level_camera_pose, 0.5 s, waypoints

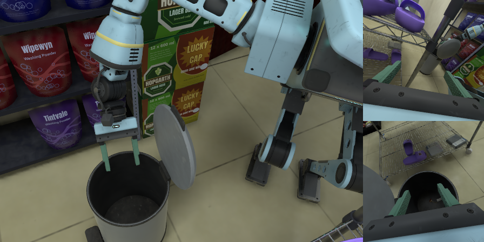R -110 761 445, 20 70 -69, -96 0 -27, 70. L 530 678 257, -96 27 -3, -9 -22 97, 110. Camera 1216, 5 78 62, 100 -7 0
R472690361520570431404500473070 L632669314404527497491478597110

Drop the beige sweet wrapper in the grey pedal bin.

R472685361520569431404500472070
